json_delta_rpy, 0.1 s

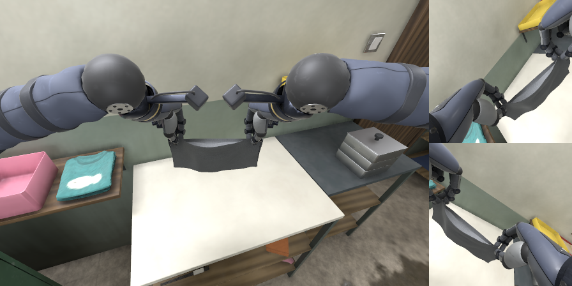R 490 -94 438, 8 4 -100, 99 13 9, 1, tips 15 42 122, 23 58 125, 6 57 124, -10 43 56, -22 42 51. L 491 92 437, 9 -3 -100, -99 14 -9, 0, tips 16 -42 122, 23 -57 125, 6 -56 124, -10 -43 56, -22 -42 51. Base. Head 0 40. Camera 136 1 722, 77 0 -64, 0 -100 0

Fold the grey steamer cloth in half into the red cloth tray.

{"right": {"position": {"x": 0.4, "y": -0.4, "z": -0.3}, "grip": 0.00}, "base": {"forward": 0.0, "left": 0.0, "turn_left": -3.1}}
